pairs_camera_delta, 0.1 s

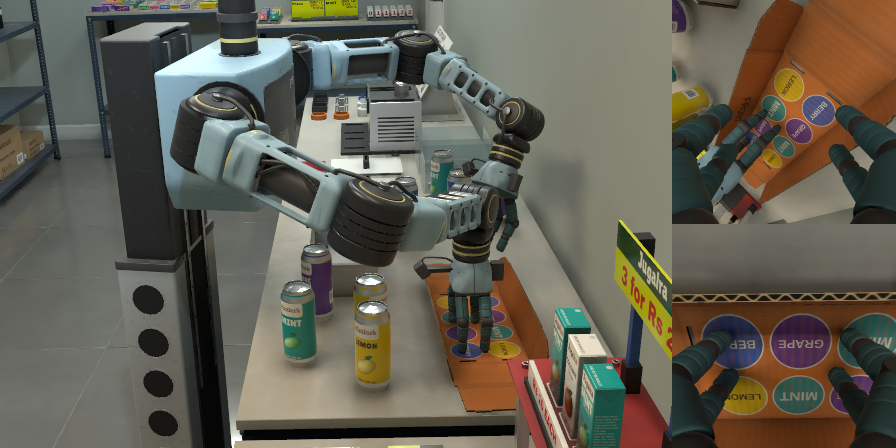R 221 176 1408, 3 93 37, -2 -37 93, 84, tips 18 -49 131, 19 52 131, -19 47 132, -19 -48 131. L 254 19 1522, -35 94 0, 75 27 60, 80, tips 19 48 131, 19 -48 131, -19 -48 131, -19 47 131. Base. Camera 699, -3 -93 -36

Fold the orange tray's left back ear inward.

R: position x=+0 y=+3 z=+1 rotation rx=+0.1 ry=+0.0 rz=-0.1 grip=-5 thumb thumb_x=+0 thumb_y=+1 thumb_z=+0 index index_x=+0 index_y=-3 index_z=+0 middle middle_x=+0 middle_y=-2 middle_z=+0 ring ring_x=+0 ring_y=+0 ring_z=+0 | L: position x=+1 y=+0 z=+1 rotation rx=-0.3 ry=-1.5 rz=-0.3 grip=+1 thumb thumb_x=+0 thumb_y=+0 thumb_z=+0 index index_x=+0 index_y=+0 index_z=+0 middle middle_x=+0 middle_y=+1 middle_z=+0 ring ring_x=+0 ring_y=+0 ring_z=+0 | base forward=+0 left=+0 turn_left=+0.0
